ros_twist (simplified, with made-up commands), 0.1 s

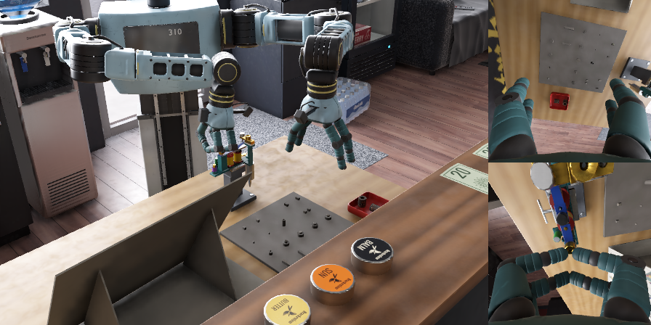R 370 102 974, 8 -19 -98, 93 38 0, 4, tips 19 -9 108, 19 11 108, -19 5 108, -19 -6 108. L 559 318 1060, 0 0 -100, -72 -69 0, 112, tips 18 66 131, 19 -66 131, -19 -66 131, -19 66 131. Base. Camera 1593 21 1639, -86 11 -49, 14 99 -3

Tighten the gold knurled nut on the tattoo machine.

right_twist: {linear: {x: -0.050, y: 0.004, z: 0.000}, angular: {x: -0.01, y: -0.03, z: -2.09}}
right_gripper: {position: 0.000}
right_thumb: {thumb_x: 0.000, thumb_y: 0.000, thumb_z: 0.000}
right_index: {index_x: 0.000, index_y: 0.000, index_z: 0.000}
right_middle: {middle_x: 0.000, middle_y: 0.000, middle_z: 0.000}
right_ring: {ring_x: 0.000, ring_y: 0.000, ring_z: 0.000}
left_twist: {linear: {x: 0.000, y: 0.000, z: 0.000}, angular: {x: 0.00, y: 0.00, z: 0.00}}
left_gripper: {position: 0.112}
left_thumb: {thumb_x: 0.000, thumb_y: 0.000, thumb_z: 0.000}
left_index: {index_x: 0.000, index_y: 0.000, index_z: 0.000}
left_middle: {middle_x: 0.000, middle_y: 0.000, middle_z: 0.000}
left_ring: {ring_x: 0.000, ring_y: 0.000, ring_z: 0.000}
cmd_vel: {linear: {x: 0.000, y: 0.000}, angular: {z: 0.00}}
